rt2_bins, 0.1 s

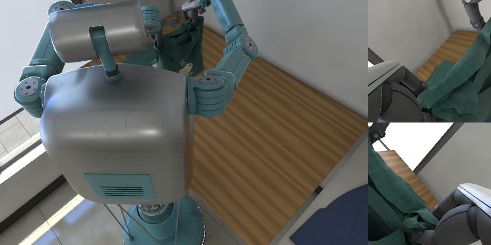R 609 -172 1122, 1 2 -100, 56 83 2, 0, tips 23 37 125, 20 54 126, 6 50 125. L 486 -49 1122, 5 -16 -99, -89 -45 3, 1, tips 6 -36 124, 21 -49 124, 3 -55 126. Base. Camera -483 -228 1888, 59 7 -80, 4 -100 -6

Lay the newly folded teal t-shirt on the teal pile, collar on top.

0 129 129 125 128 128 128 255 128 128 128 128 128 128 128 128 128 129 129 125 128 128 128 255 128 128 128 128 128 128 128 128 128 128 128 128
